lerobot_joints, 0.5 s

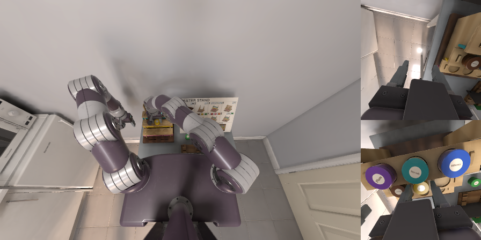R joints -43 70 16 47 0 47 42, 454 178 135, 1 0 -100, 3 -100 0, 49. L joints 28 44 29 87 0 21 -26, 415 374 146, -1 -1 -100, 3 -100 1, 62. Torso joints 862. Base. Head 0 60. Camera 11 3 921, 50 0 -87, 0 -100 0
{"right_j1.pos": -43.1, "right_j2.pos": 69.8, "right_j3.pos": 16.0, "right_j4.pos": 46.6, "right_j5.pos": -0.4, "right_j6.pos": 47.1, "right_j7.pos": 41.5, "right_grip.pos": 52, "left_j1.pos": 27.6, "left_j2.pos": 43.8, "left_j3.pos": 29.2, "left_j4.pos": 86.6, "left_j5.pos": 0.4, "left_j6.pos": 20.7, "left_j7.pos": -26.1, "left_grip.pos": 66, "t1.pos": 861.9, "forward.pos": 0.0, "left.pos": 0.0, "turn_left.pos": 0.0, "pan.pos": 0.0, "tilt.pos": 60.0}

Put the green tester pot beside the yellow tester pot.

{"right_j1.pos": -37.7, "right_j2.pos": 54.2, "right_j3.pos": 23.3, "right_j4.pos": 61.0, "right_j5.pos": 0.2, "right_j6.pos": 41.3, "right_j7.pos": 35.7, "right_grip.pos": 66, "left_j1.pos": 21.6, "left_j2.pos": 38.0, "left_j3.pos": 35.9, "left_j4.pos": 96.5, "left_j5.pos": 0.8, "left_j6.pos": 9.9, "left_j7.pos": -20.6, "left_grip.pos": 66, "t1.pos": 861.9, "forward.pos": 0.0, "left.pos": 0.0, "turn_left.pos": 0.0, "pan.pos": 0.0, "tilt.pos": 60.0}
